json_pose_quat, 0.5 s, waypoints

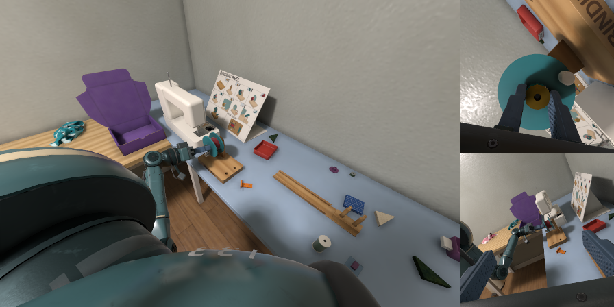R 363 -256 354, 24 97 -7, 93 -25 -27, 110. L 466 396 108, 90 -40 -17, 24 78 -59, 28. Base. Head 32 43. Camera 99 44 537, 62 39 -68, 53 -85 0
{"right": {"position": [0.363, -0.256, 0.354], "rotation": [0.488, -0.632, -0.368, -0.477], "gripper": 0.110}, "left": {"position": [0.466, 0.396, 0.108], "rotation": [0.557, -0.083, 0.759, -0.325], "gripper": 0.028}, "base": [0.000, 0.000, 0.000], "head": [0.560, 0.746]}

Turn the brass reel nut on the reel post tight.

{"left": {"position": [0.467, 0.394, 0.108], "rotation": [0.631, 0.249, 0.726, 0.109], "gripper": 0.000}, "base": [0.000, 0.001, 0.000], "head": [0.554, 0.745]}
